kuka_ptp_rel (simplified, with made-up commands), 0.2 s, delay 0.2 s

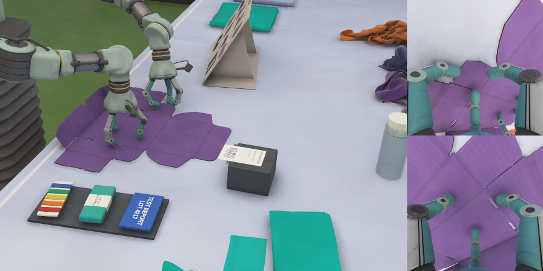R joints 81 15 -96 67 -123 94 9, 581 -77 817, -1 0 -100, -96 -29 1, 86, tips 0 -51 147, 44 25 147, -44 26 146. L joints 84 28 -106 66 -96 59 -5, 645 148 812, 20 -30 -93, 88 -37 30, 48, tips 0 31 133, 31 -17 134, -26 -15 133. Torso joints 346. Base. Camera 1156 -1378 1656, -21 83 -51, 97 26 3

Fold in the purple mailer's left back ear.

R: PTP_REL {A1 -0.03, A2 0.09, A3 0.03, A4 0.01, A5 0.03, A6 -0.05, A7 -0.07}
R: GRIP(81.2)
L: PTP_REL {A1 -5.05, A2 2.08, A3 8.07, A4 -2.21, A5 9.08, A6 2.04, A7 -17.40}
L: GRIP(33.2)
L: SET_index({index_x -1.8, index_y 0.8, index_z -0.2})
